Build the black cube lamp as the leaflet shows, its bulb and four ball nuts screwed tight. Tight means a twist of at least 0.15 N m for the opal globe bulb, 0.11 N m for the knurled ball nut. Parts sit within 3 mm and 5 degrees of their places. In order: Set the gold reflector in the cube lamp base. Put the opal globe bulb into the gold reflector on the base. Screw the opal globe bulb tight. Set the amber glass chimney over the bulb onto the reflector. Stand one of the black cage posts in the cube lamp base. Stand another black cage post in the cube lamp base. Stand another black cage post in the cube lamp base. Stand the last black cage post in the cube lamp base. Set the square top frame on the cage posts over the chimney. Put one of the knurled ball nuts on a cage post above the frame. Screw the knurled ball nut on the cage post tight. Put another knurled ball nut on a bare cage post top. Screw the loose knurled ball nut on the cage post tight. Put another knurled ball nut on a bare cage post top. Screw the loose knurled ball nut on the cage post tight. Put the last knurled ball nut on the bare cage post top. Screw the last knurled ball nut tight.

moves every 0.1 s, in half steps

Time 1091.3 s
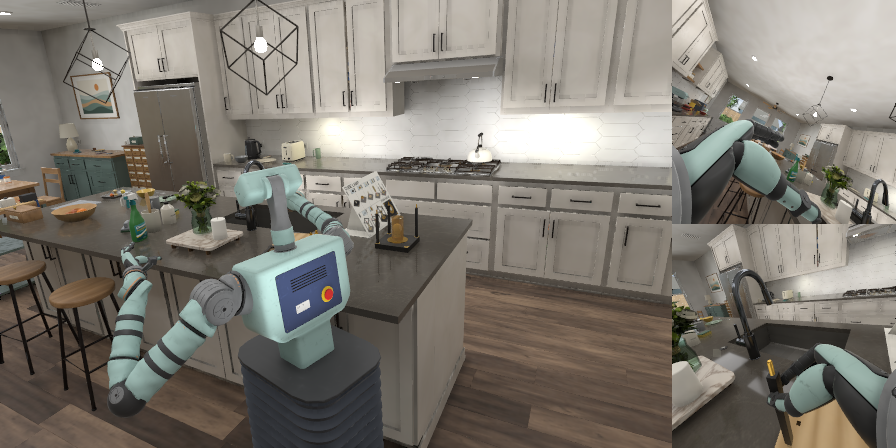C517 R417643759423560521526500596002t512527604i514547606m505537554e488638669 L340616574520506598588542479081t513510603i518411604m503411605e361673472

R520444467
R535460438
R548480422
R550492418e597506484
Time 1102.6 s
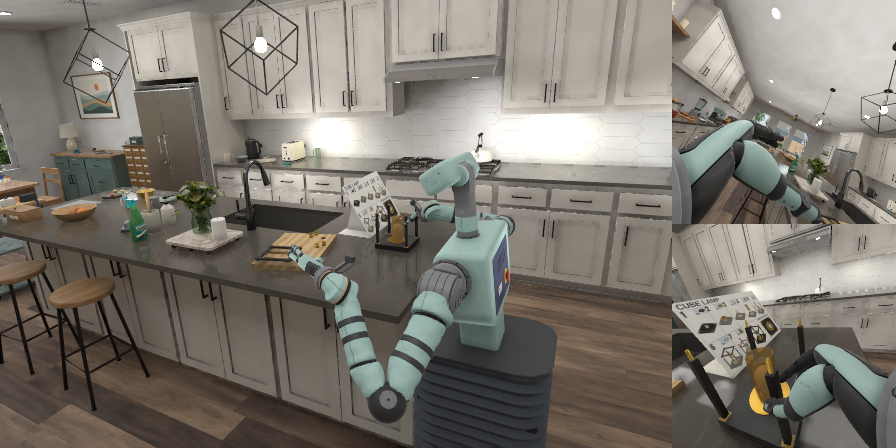C517 R573655728430560539549500587016t512520605i512559606m505536561e661645668 L472616550494506600591542503081t513510603i518411604m503411605e519673457

Rm500500502
Rm500500502
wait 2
Lm500501500
Li498500500m500513500
Li497500500m500540488
Li496500500m501546471
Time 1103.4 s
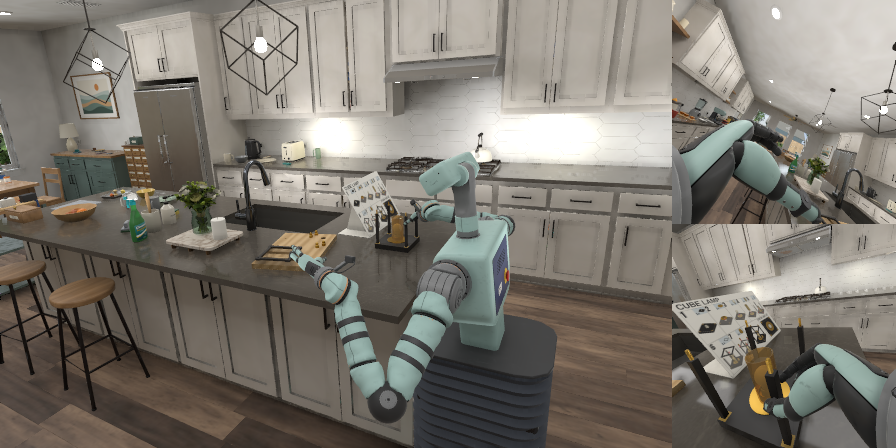C517 R573655728430560539549500587016t512520605i512559606m505536562e661645668 L472616550494506600591542503073t513510603i516411604m503439600e519673457

Li497500500m502535461
Lm502515469
Li499500500m501505484
hold
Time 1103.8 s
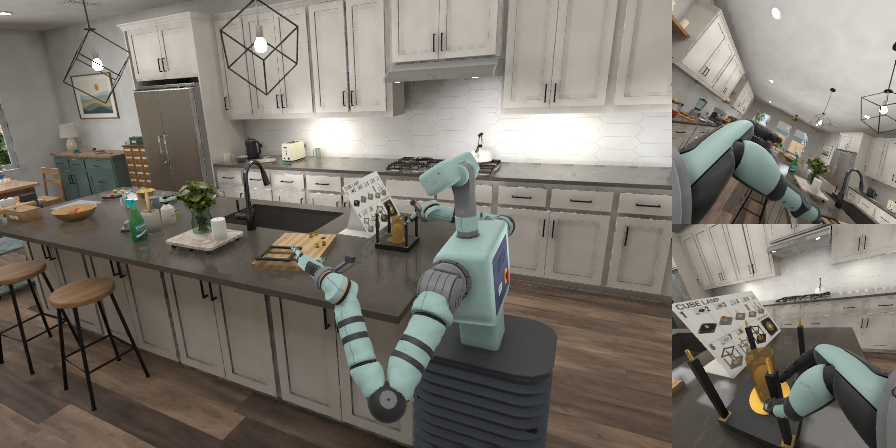C517 R573655728430560539549500587016t512520605i512559606m505536562e661645668 L472616550494506600591542503061t513510603i513411604m505463563e519673457

hold
R514486491 L486506505496502498500t500495501i500505501
R527472485 L469518515490506496500t500489501i500511501
R529456483 L455528522482508493500t500487501i500511501
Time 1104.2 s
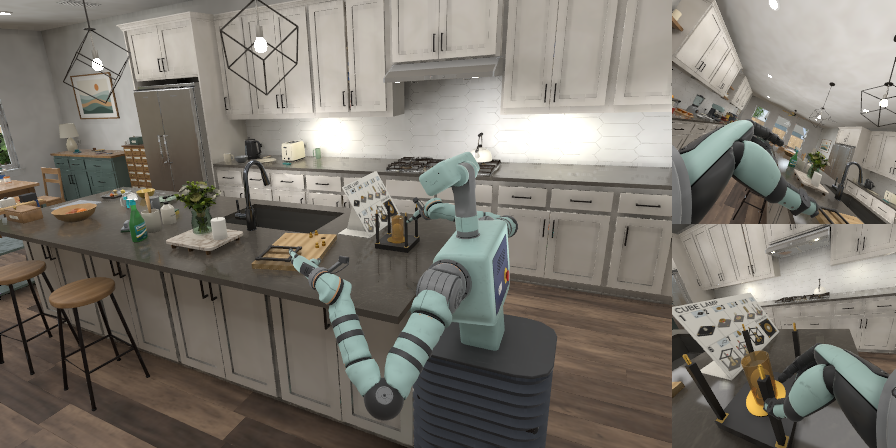C517 R577652726430560539549500587016t512520605i512559606m505536562e664645666 L468619552498511599592540498049t513503605i513419605m505464563e517670456

R525440483 L443534527478510493500t500487500i500512500
R514424491 L430542533474512491500t500489500i500513500
R506414496 L422548537472514489500t500488500i500512500
R502418498 L418548538470512489500t500487500i500512500e443406515
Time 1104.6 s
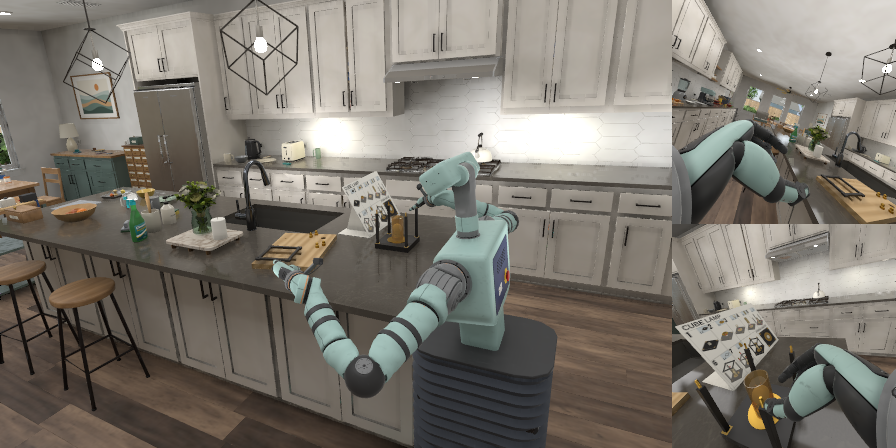C517 R580635724430560539549500587016t512520605i512559606m505536562e664640667 L452630560509529595593531482027t513489605i513434605m505464563e506652454

R500428498 L416546536470510491500t500489500i500511500e442436539
R502444498 L418546534470512491500t500492500i500505500e445476560
R502462498 L418548536470512489500t500498500i500504500e444500580
R502478498 L420548540470512489500i499500500
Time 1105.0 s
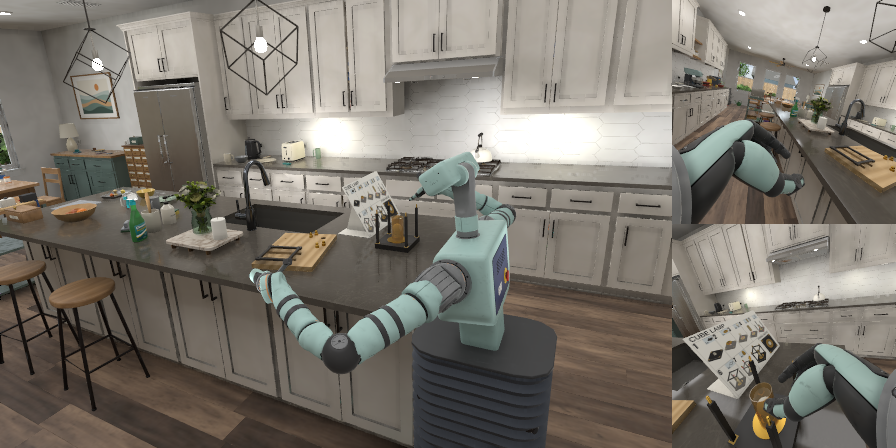C517 R579625724430560539549500587016t512520605i512559606m505536562e662634669 L434641568521547586593518468015t513480605i513442605m505464563e494645466

L422548543470512491500t500493498i500509498m500500499
L426544541472512493500t500498500i500501500m500499500
L432540537474512493500t500494499i501506499m500500499
L447534532478508493500t500501501i500497501m500500501
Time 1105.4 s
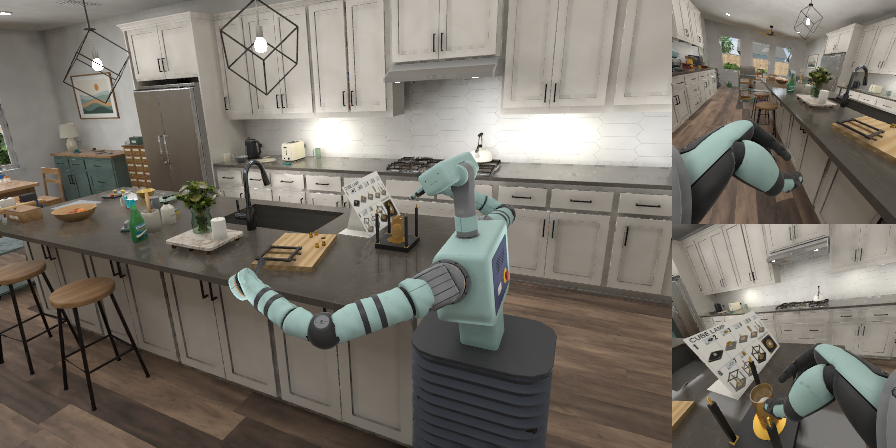C517 R579625724430560539549500587016t512520605i512559606m505536562e662634669 L419652577533561573590504456008t513476604i513447605m505463562e484644489

L461524524484506495500
L481512511490504498500
Lt500501500
R502494496
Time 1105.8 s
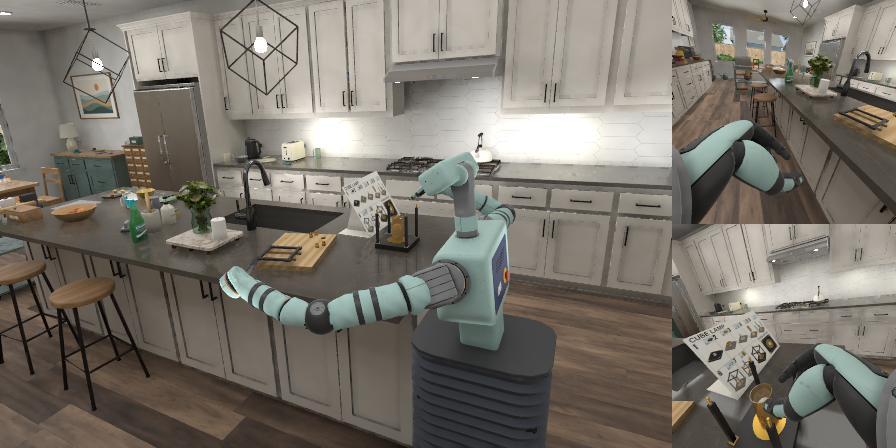C517 R580625724430560539549500587016t512520605i512559606m505536562e662634669 L415655579536564568589500454011t513478605i513444605m505464563e482641501

hold
hold
L500498500
R500500498
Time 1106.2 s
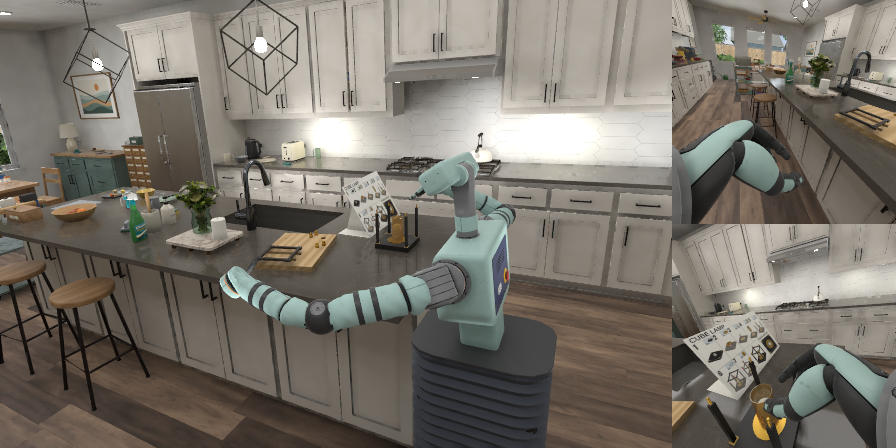C517 R579625724430560539549500587016t512520605i512559606m505536562e662634669 L415655579535564568589500454012t513478605i513444605m505464563e482641501

R498506500498500502500
R492520502494498504500e492512504
R482538503490494506500e488532505
R466556502486488509500e474546509
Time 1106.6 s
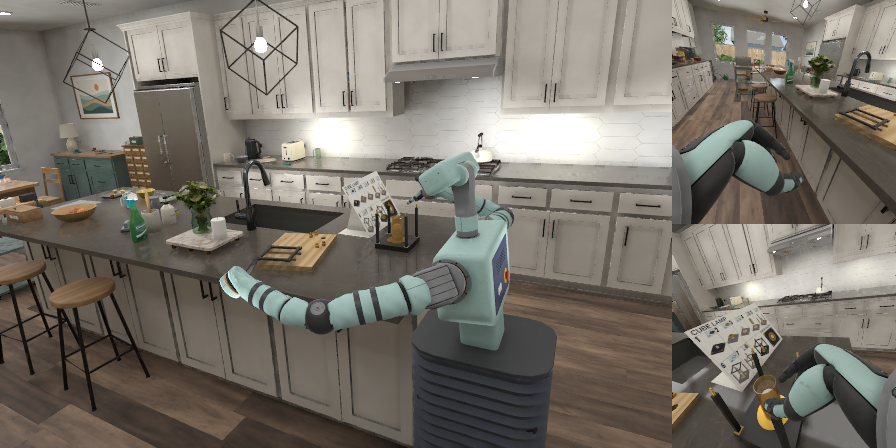C517 R576632725427560533546507589016t512520605i512559606m505536562e661637670 L415655579535564568589500454012t513478605i513444605m505464563e482640501

R446572498481484511500e463564510
R420580488479480511500e447570514
R389586469477472513500e427576517
R356584443477462515500e407578516
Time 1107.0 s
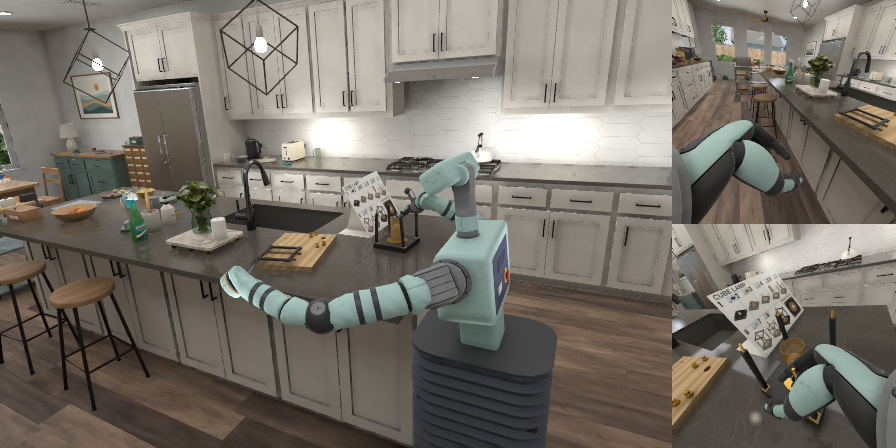C517 R557647720418556512529523593015t512520605i513560606m505534560e650652673 L415654579535564568589500454012t513478605i513444605m505464563e482641501

R320584414477454515500i500498499e385574515
R492506508498500500500t500501500i500497499m500504505 B500500500
Rm500507508
R534490536502506502500t500502500i500499500m500503503
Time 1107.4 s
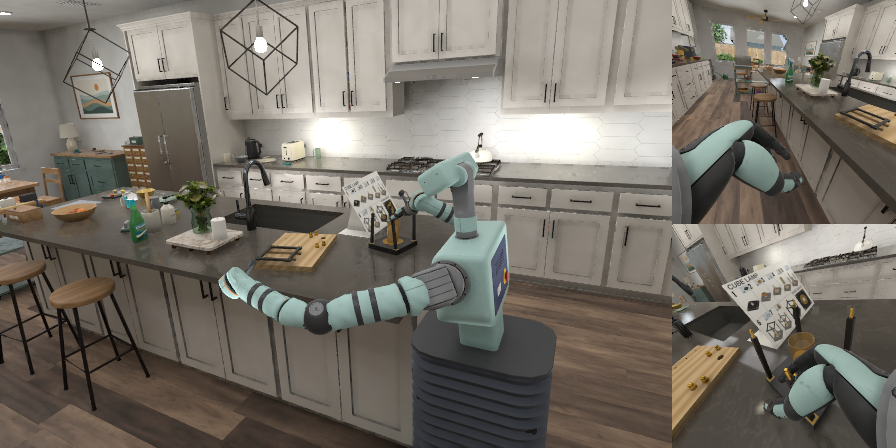C517 R552650719418557508526525593014t512520605i513558605m505537561e645654674 L414656580536564568589499454012t513478605i513444605m505464563e482641502

hold
hold
hold
hold
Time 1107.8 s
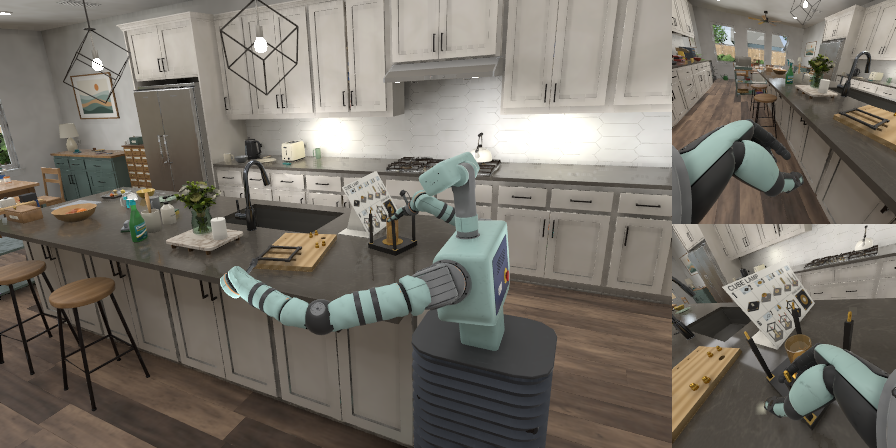C517 R553648718418556508526524594014t513522605i513559605m505537563e646654674 L415655579535564568589500454012t513478605i513444605m505464563e482641501

Ri500499500
hold
Ri500498500
Rm500499500
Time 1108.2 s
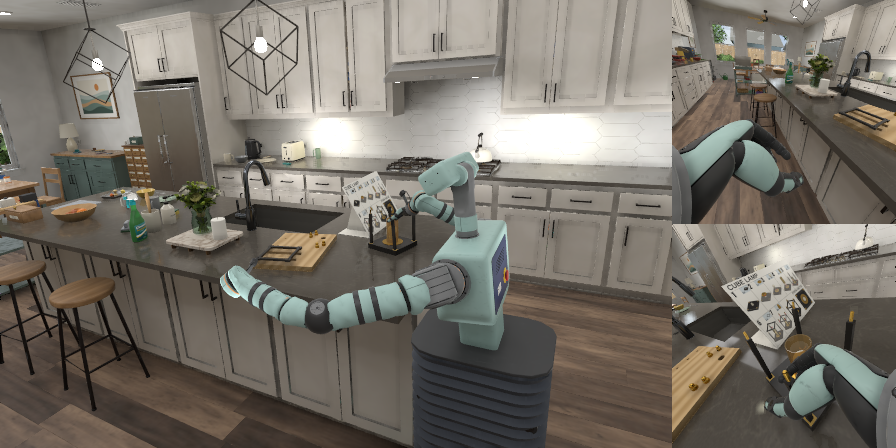C517 R553649718418556508525525593014t512522605i513558606m505537563e646654674 L415655580535564568589500454012t513478605i513444605m505464563e482641501

hold
hold
hold
hold
hold
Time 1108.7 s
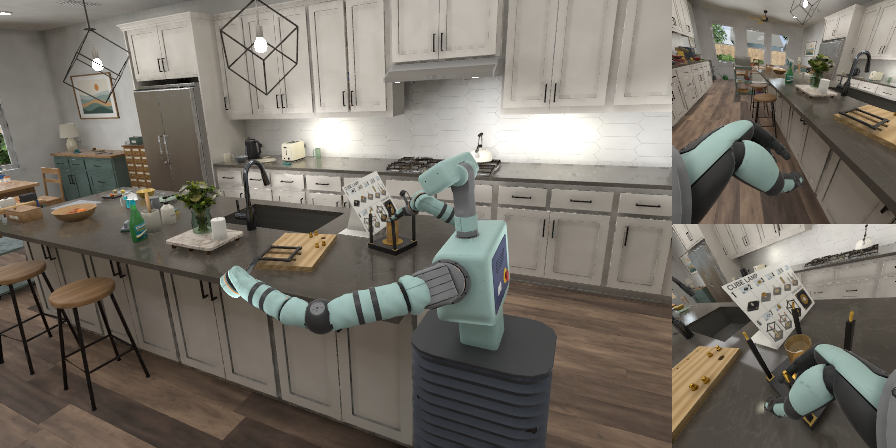C517 R553649718418556508526525593013t512522605i513558606m505536562e646654674 L415655579535564568589500454012t513478605i513444605m505464563e482641501

R506494498t500497499i500501499
R510492500t500498500m500501500
R512492503t500496500i500504500
R512492505
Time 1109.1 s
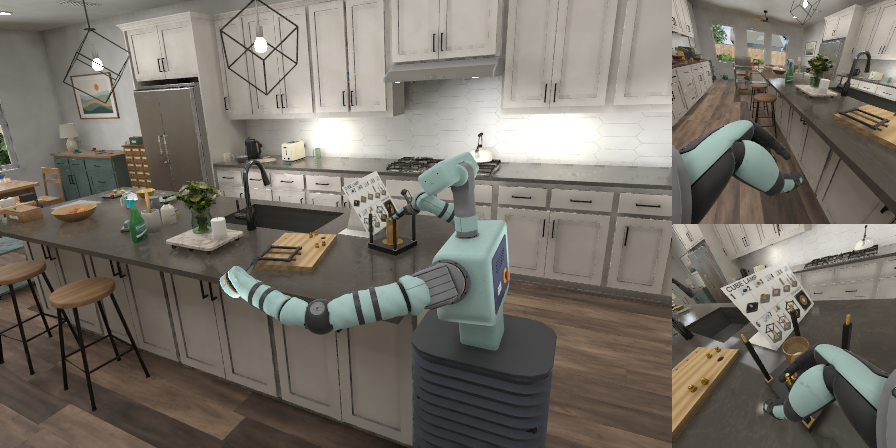C517 R554648719418556508525525594017t512519605i513560605m505537562e647654673 L415655579535564568589500454012t513478605i513444605m505464563e482641501

R510486502t500497500i500504500
R504478498i500502500
R502472498
R502466498
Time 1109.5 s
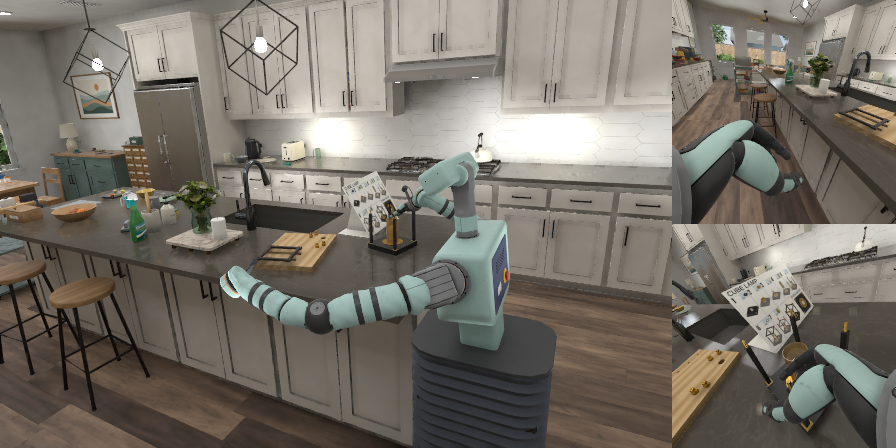C517 R555644720418556508526525593021t512517605i513563605m505537562e647652674 L415655579535564568589500454012t513478605i513443605m505464563e482641501

R502458496
R502448496t501504500i500498500
R506434498t501505500i500496500
R510424498t500505500i500496500
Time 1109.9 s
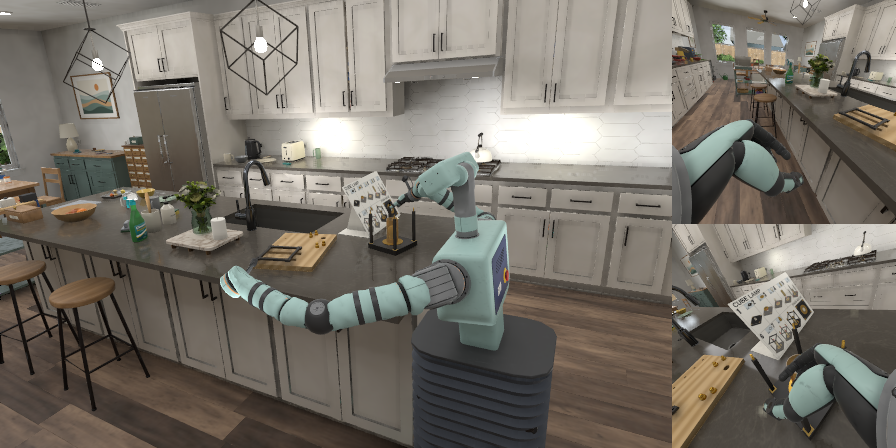C517 R556632720418556508526525593016t513520605i513560605m505537562e646644677 L415655579535564568589500454012t513478605i513443605m505464563e482641501

R512424497t500501500
R512432497t500504499i500496499m500500499
R508452496t500501500i500499500m500499500
R504474496t500502500i500498500
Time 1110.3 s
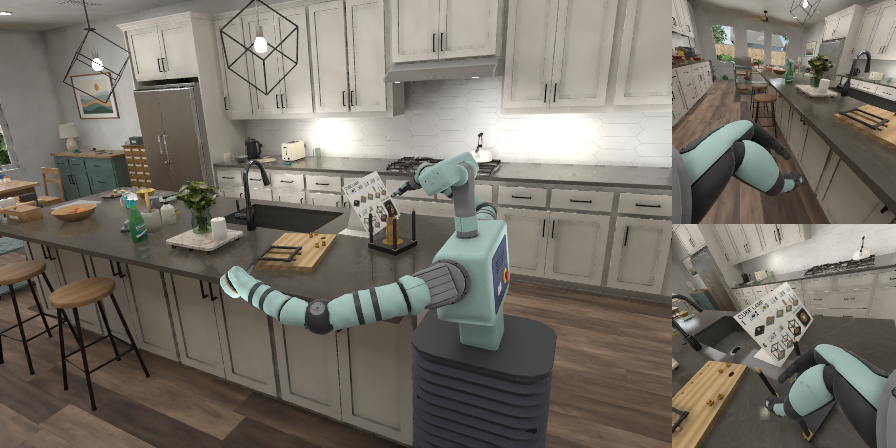C517 R557620719418556508526525593012t513523604i513557605m505536562e646634678 L415655579535564568589500454012t513478605i513444605m505464563e482641501

R504488498t500505499i500495499m500500498
Rt500499500i500499500m500501500
R502496498
hold
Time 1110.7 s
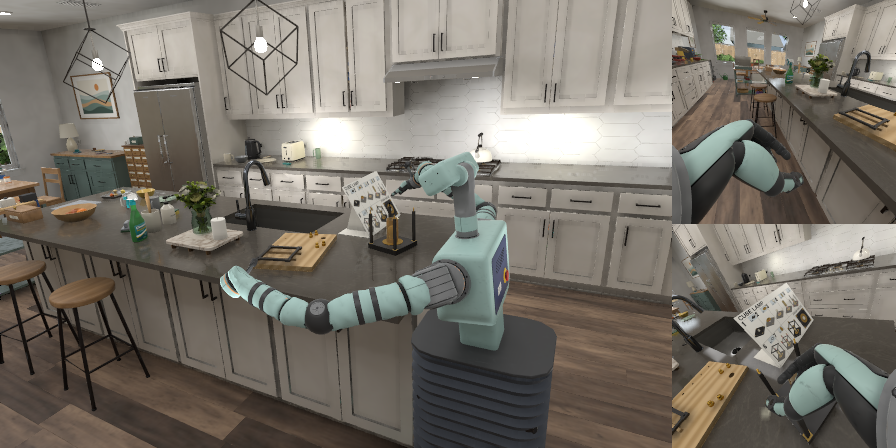C517 R558619720418556508526525593012t513523604i513556605m505537562e646633678 L415655579535564568589500454012t513478605i513443605m505464563e482641501

Rm500500501
hold
hold
R502498496
hold
R502496496
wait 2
R491502482500494500500e494506502 L504496506
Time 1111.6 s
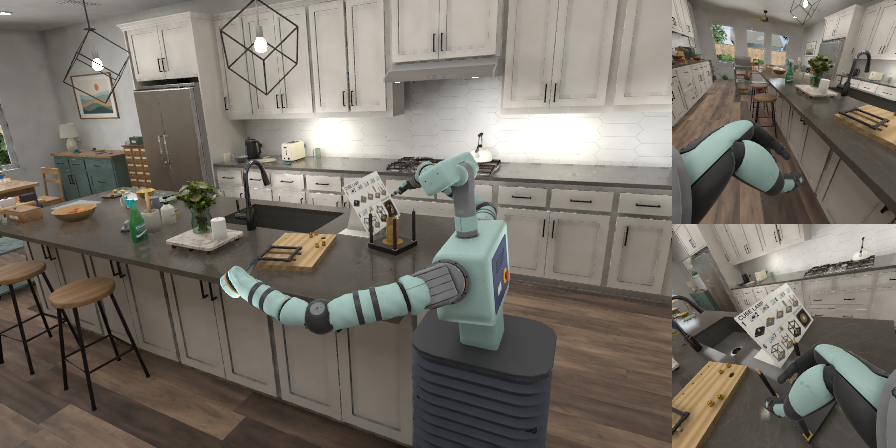C517 R558619719418556508526525593012t513522604i513556605m505537562e646633678 L415655579535564568589500454012t513478605i513443605m505464563e482641501

R478506463502490500500e490510504 L505496514
R466510446504484500500e490506504
R459516434504480500500 L502500500
R451516424504476502500
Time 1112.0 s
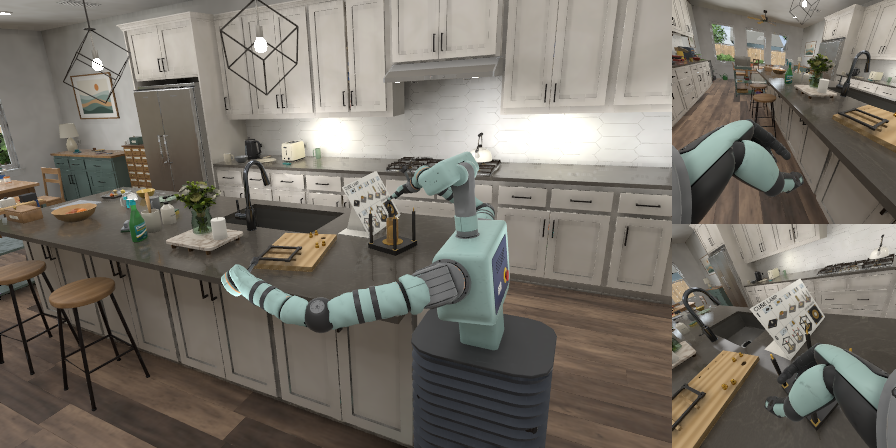C517 R551622709417556500515522596012t513522604i513556605m505537562e645634679 L415655582535564568589500454012t513478605i513443605m505464563e482640502

R446518415504474502500
R446520411506474500500e478498509
R446520411506472500500e469500511
R444520413504472502500e465500512
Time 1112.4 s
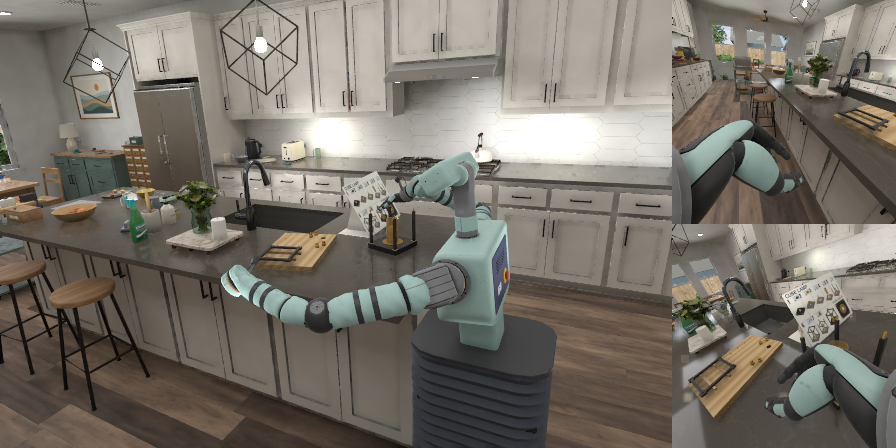C517 R538627690418556487497518598012t513522604i513556605m505537562e640634680 L415655581535564568589500454012t513478605i513443605m505464563e482640502

R444520413504472502500e457498512
R444520413504472502500e447510514
R444518411504472502500e435522513
R442520411504472500500e425532513
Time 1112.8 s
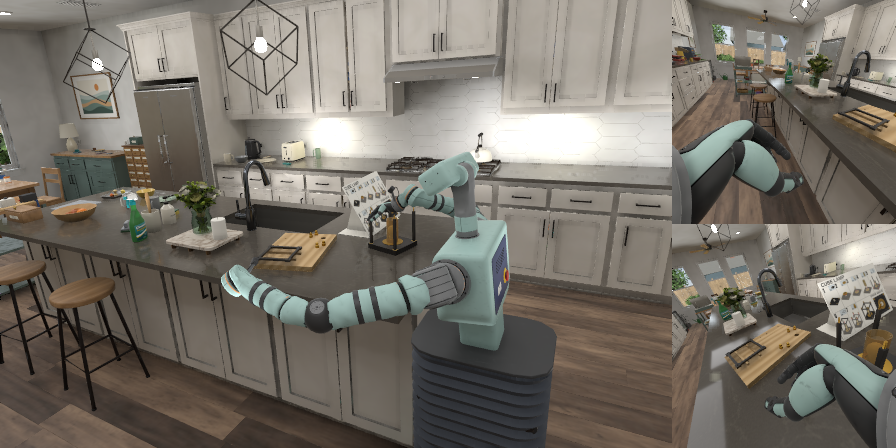C517 R526633671422556473477515596012t513522604i513556605m505537562e629635683 L415655581535564568589500454012t513478605i513443605m505464563e482641502

R442518413506472500500e418536506
R442520413506472502500
R442520411504472502500
R444520411504472502500
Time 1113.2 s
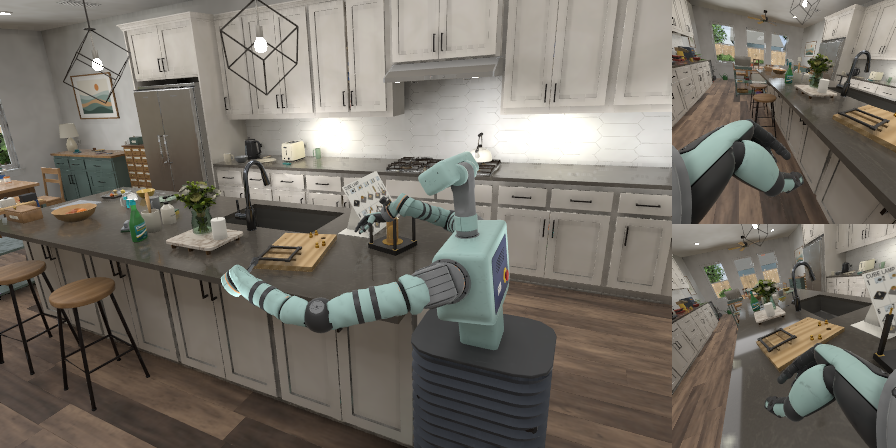C517 R513638652429557460458511590012t513522604i513556605m505537562e611642683 L415655581535564568589500454012t513478605i513443605m505464563e482640502

R444520411506472502500
R442520411506474500500
R442520413506474500500
R442520413506472502500
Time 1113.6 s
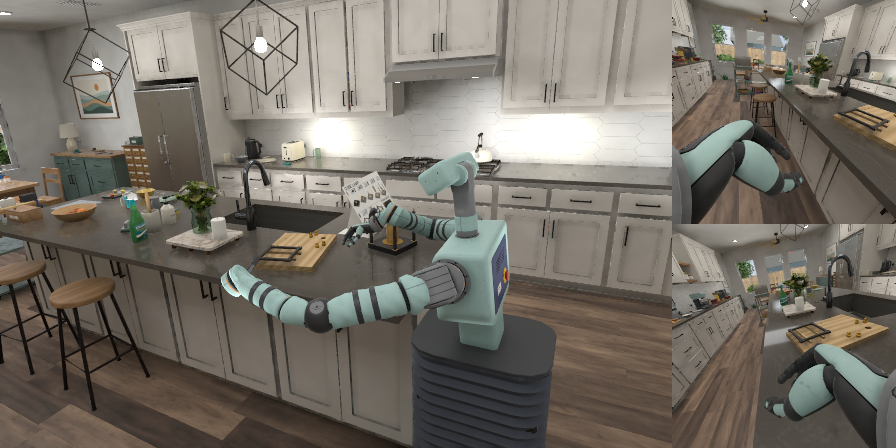C517 R500643632438560449441507580012t513522604i513556605m505537562e592649678 L415655581535564568589500454012t513478605i513443605m505464563e482640502

R442520413504472502500
R442520413504474502500
R444520413506474502500
R444518413506474502500
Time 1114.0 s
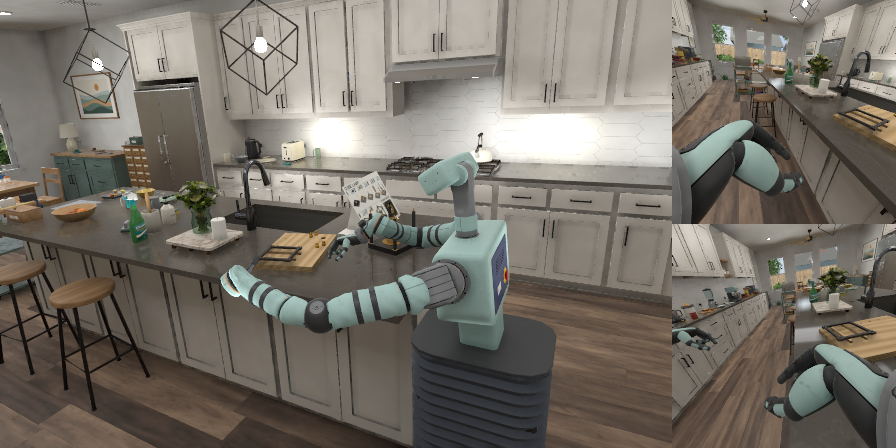C517 R488648613449561440426503567012t513522604i513556605m505537562e576654669 L415655581535564568589500454012t513478605i513443605m505464563e482640502

R442518413504474502500
R446518417504476500500 L504496500
R451518426504478500500
R461514440504482502500
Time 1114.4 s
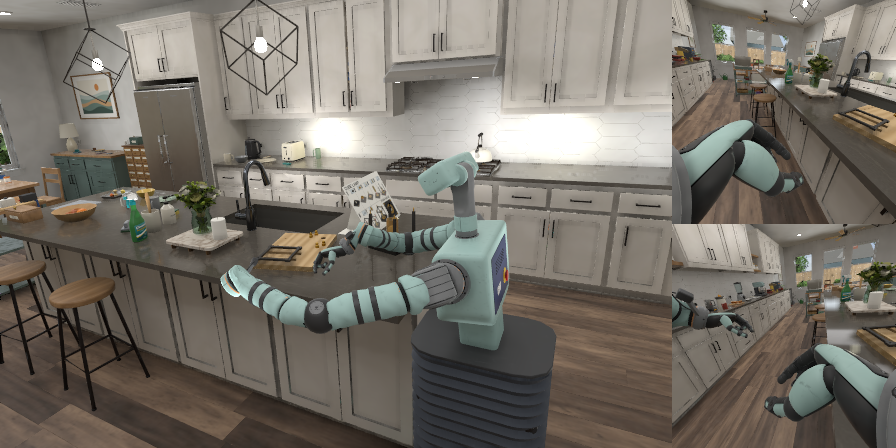C517 R476653595461564434415501552012t513522604i513556605m505537562e564655658 L415655581535564568589500454012t513478605i513443605m505464563e482640502

R470508455502486502500
R485502475500492502500
hold
hold
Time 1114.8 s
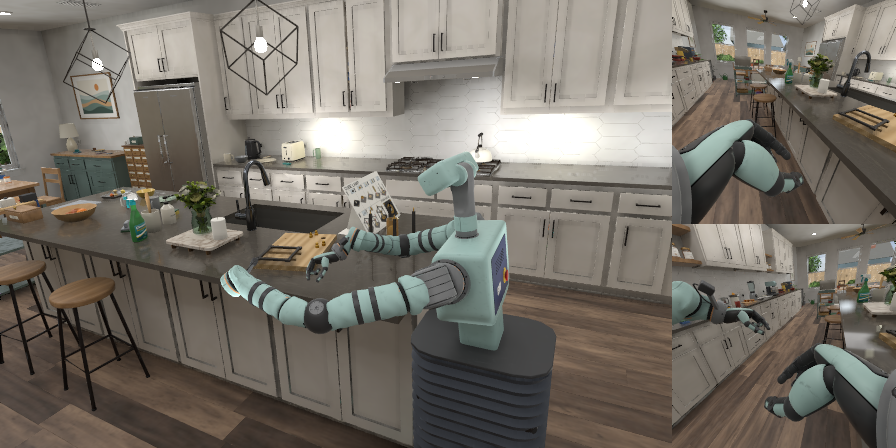C517 R471654588465564432411500546012t513522604i513556605m505537562e560655654 L415655581536564568589500454012t513478605i513443605m505464563e482640502

hold
hold
R502498500
R502498502 L506494500
R504498504
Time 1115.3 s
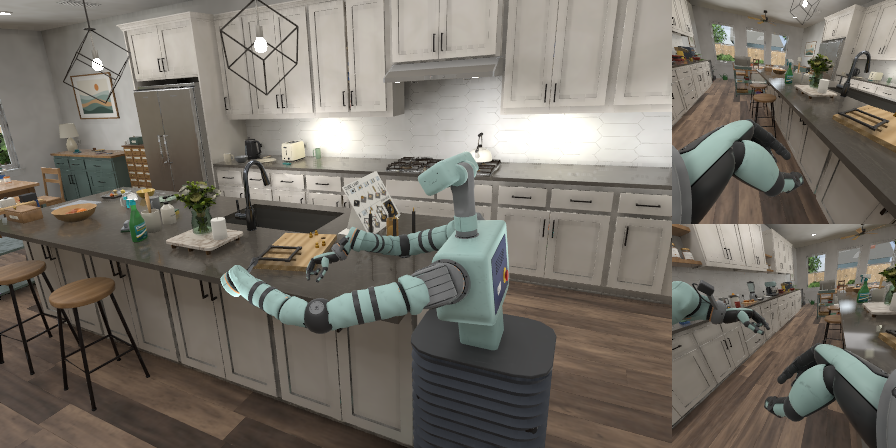C517 R471655588464564432411500546012t513522604i513556605m505537562e560655654 L415655581536564568589500454012t513478605i513443605m505464563e482640502

L506494500
hold
hold
hold
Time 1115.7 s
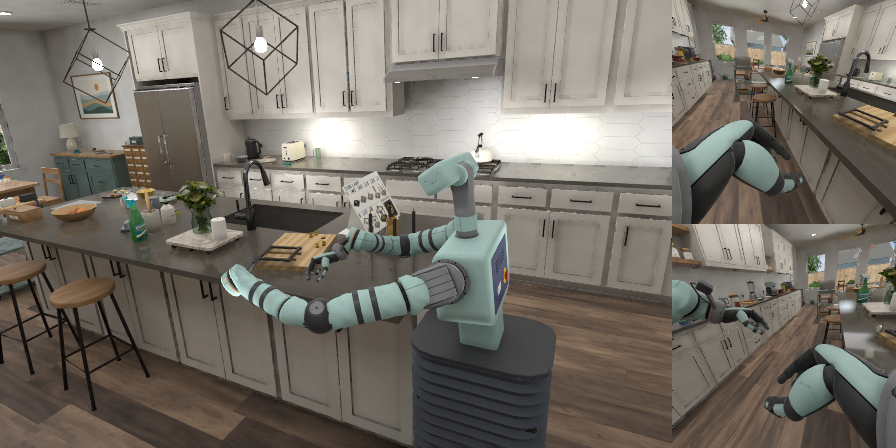C517 R472655589464564432411500546012t513522604i513556605m505537562e560655654 L415655581536564568589500454012t513478605i513443605m505464563e482640502

B499504496
B496514489
B492525480
B489536470
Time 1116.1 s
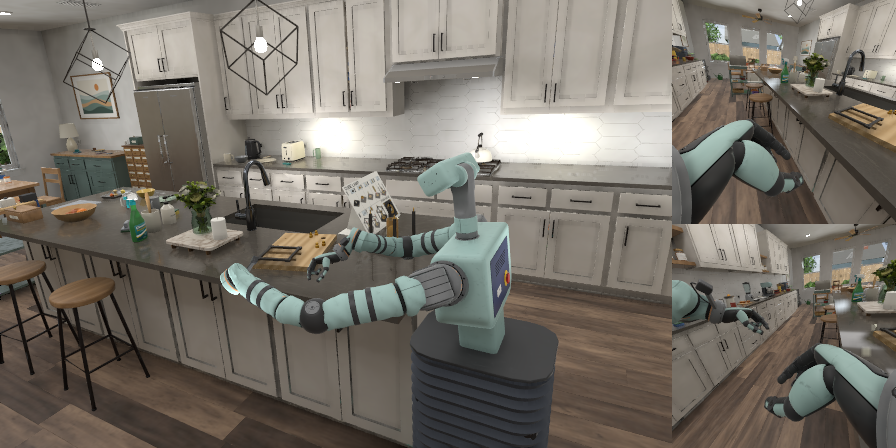C517 R472655588461563433413500550012t513522604i513556605m505537562e562655649 L415655583538565566586500450012t513478605i513443605m505464563e479640499

B487545463
B485553457
B484558453
B484561450
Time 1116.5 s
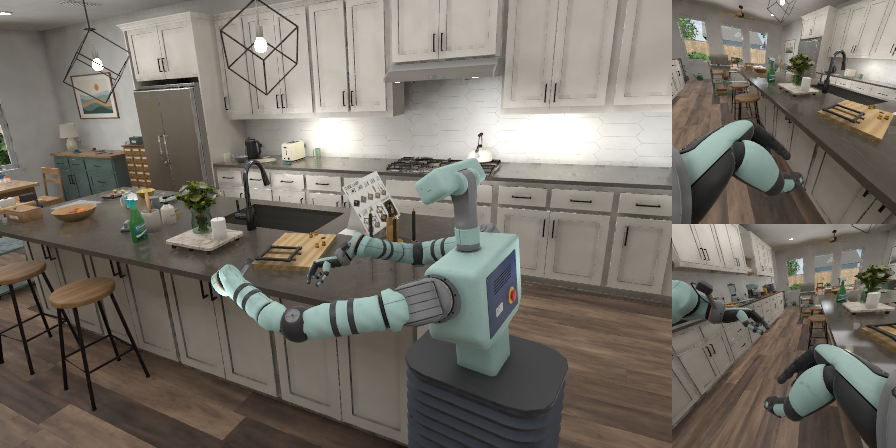C517 R472654579453564439421500561012t513522604i513556605m505537562e569655631 L415654582547564561579500439012t513478605i513443605m505464563e468640493

B484562449
B484560451
B484557454
B485551458
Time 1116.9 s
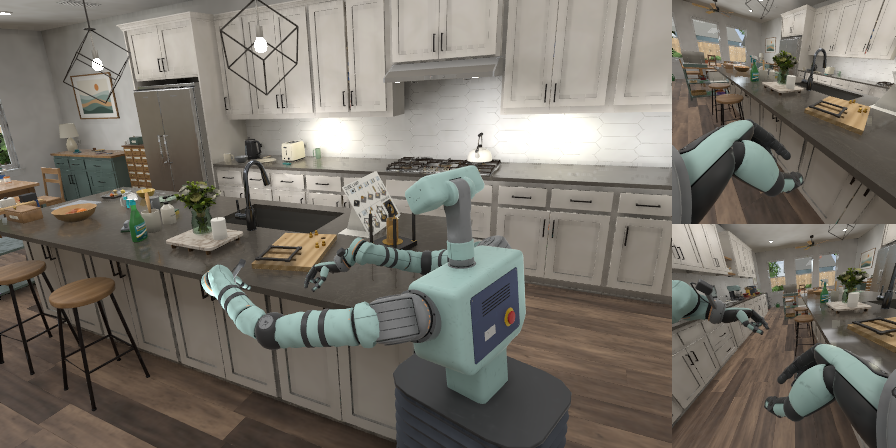C517 R469655572444564447431500572012t513522604i513556605m505537562e574655608 L414655583556564553569500428012t513478605i513443605m505464563e453640487

B488543465
R506498504500500500500 B491533473
B493522481
B496511491
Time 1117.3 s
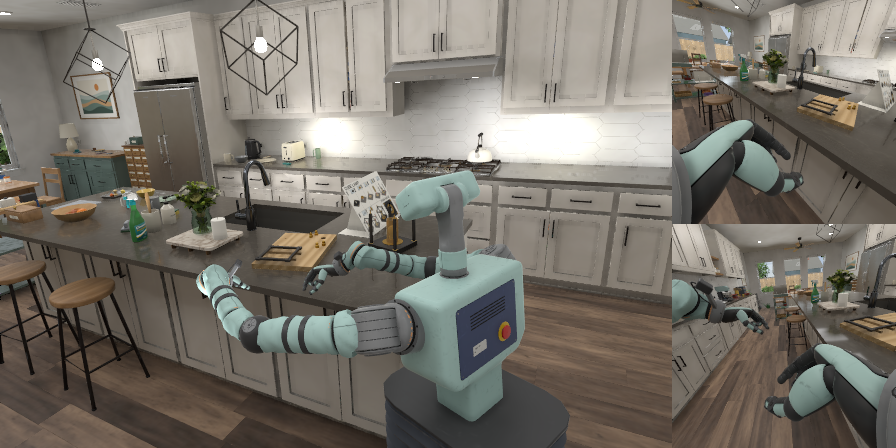C517 R468655568441564451436500577012t513522604i513556605m505537562e576655595 L413655584559564549564500423012t513478605i513443605m505464563e445640485

B501505496
B505505495
B508510491
B512515486
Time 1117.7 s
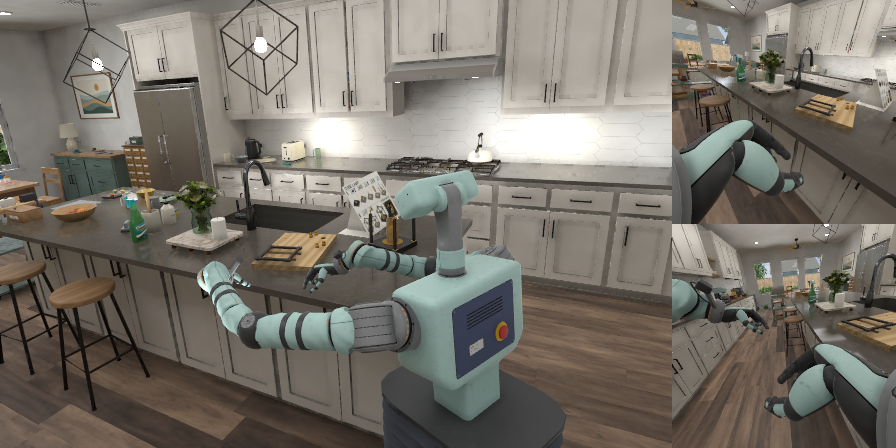C517 R467655571439564452438500578012t513522604i513556605m505537562e574655594 L413654588560565547562500421012t513478605i513443605m505464563e441640487

B517520480
B521525476
B524530472
B528534467
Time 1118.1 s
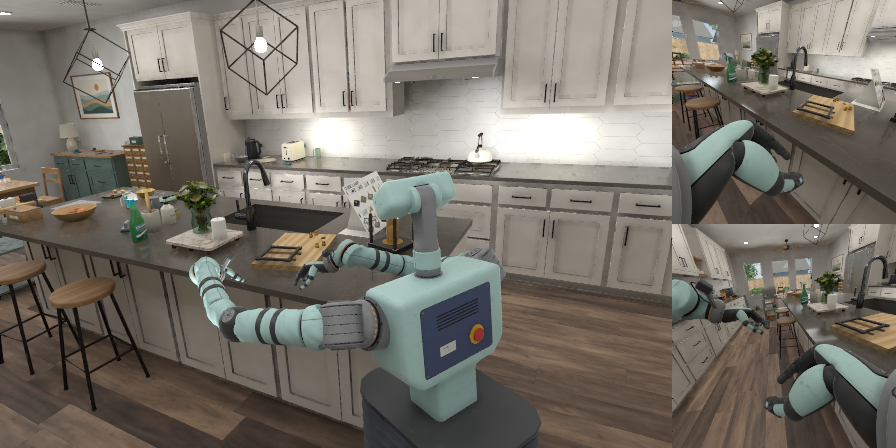C517 R459655579436564457444500583012t513522604i513556605m505537562e568655594 L406655600564564543556500417012t513478605i513443605m505464563e428640496

B532537463
B534540460
B537544457
B540547455
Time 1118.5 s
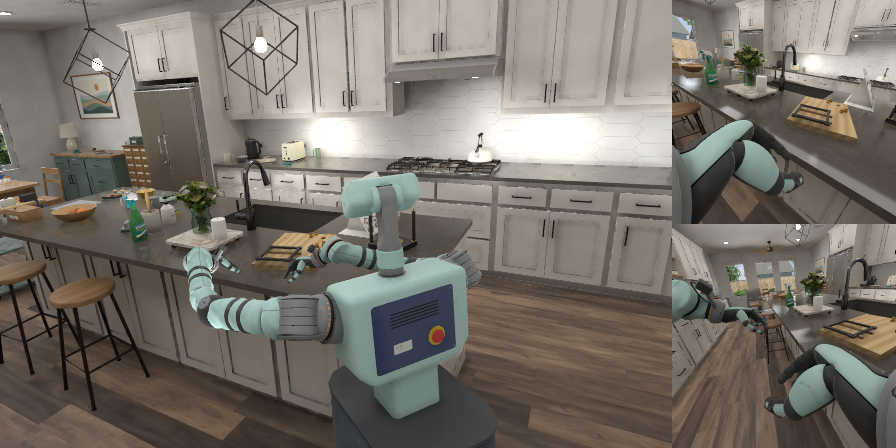C517 R448655594431564466455500589012t513522604i513556605m505537562e559655595 L398654621569564534545500411012t513478605i513443605m505464563e408640515

B542549452
B544551450
B545553448
B546554447
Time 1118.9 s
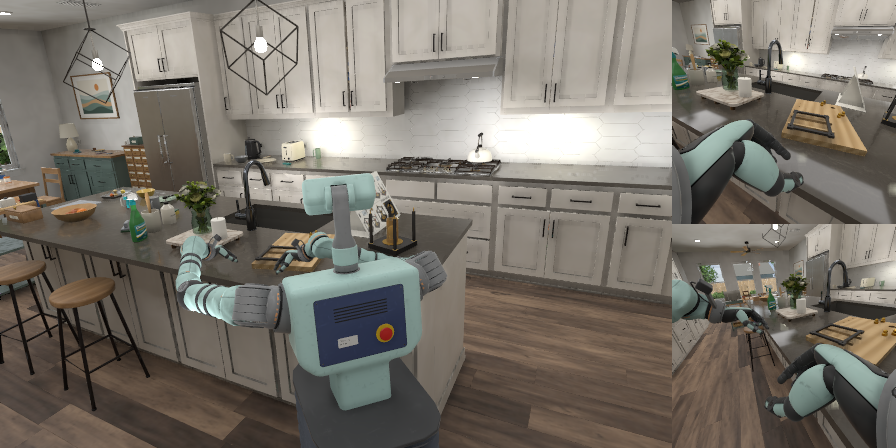C517 R436655614427564477470500595012t513522604i513556605m505537562e546655598 L391655649573564523530500405012t513478605i513443605m505464563e385640542

B547555446
B547555446
B547555446
B547554447
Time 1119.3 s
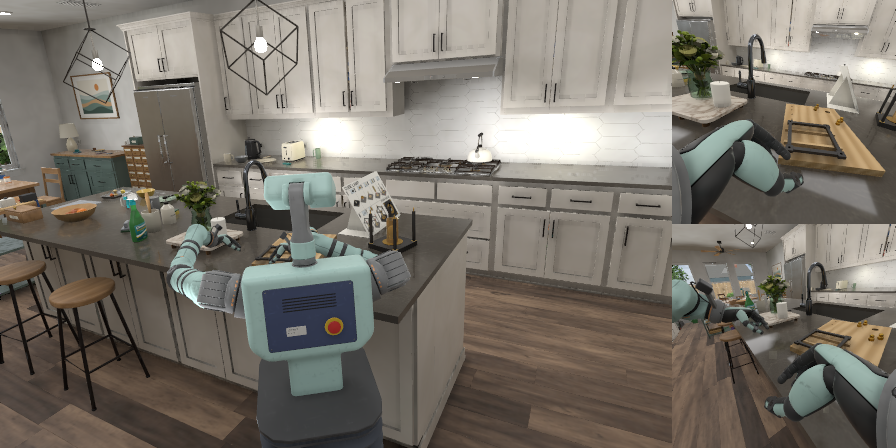C517 R428655637424564489486500599012t513522604i513556605m505537562e534655603 L389655679576564511514500401012t513478605i513443605m505464563e365640574

B546553448
B545552449
B543550451
B540547454
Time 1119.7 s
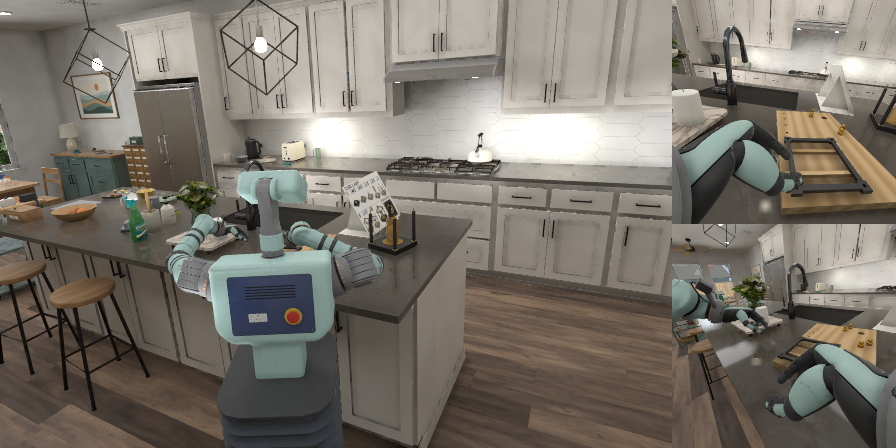C517 R423655660423564501501500600012t513522604i513556605m505537562e523655610 L391655707577564499499500400012t513478605i513443605m505464563e352640607

B538545456
L504494494502500500500 B536542459
B533539462
B529535466
